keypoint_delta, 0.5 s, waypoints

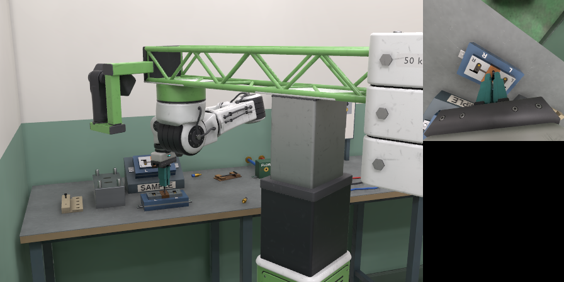R -183 539 1676, 0 100 0, -54 0 -84, 8. Base. Camera 1455, 0 22 98, 100 1 0

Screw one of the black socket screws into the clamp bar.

R500516500496501494504501507
